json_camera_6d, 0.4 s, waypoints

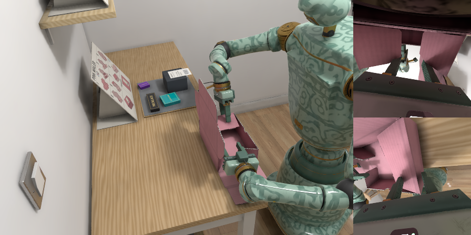R 207 0 1217, 16 95 28, -18 -25 95, 49. L 199 109 1067, -20 -55 81, -98 9 -19, 54. Base. Camera 819, -9 -79 -60
{"right": {"position": [0.207, 0.000, 1.217], "rotation": [-0.970, 0.205, -0.129, -0.180, -0.253, 0.950], "gripper": 0.049}, "left": {"position": [0.199, 0.109, 1.067], "rotation": [-0.033, 0.833, 0.553, -0.978, 0.086, -0.188], "gripper": 0.054}, "base": [0.000, 0.000, 0.000]}

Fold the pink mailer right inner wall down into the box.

{"right": {"position": [0.199, 0.031, 1.242], "rotation": [-0.970, 0.205, -0.128, -0.222, -0.553, 0.803], "gripper": 0.027}, "left": {"position": [0.201, 0.118, 1.072], "rotation": [-0.011, 0.838, 0.546, -0.980, 0.100, -0.172], "gripper": 0.055}, "base": [0.000, 0.000, 0.000]}
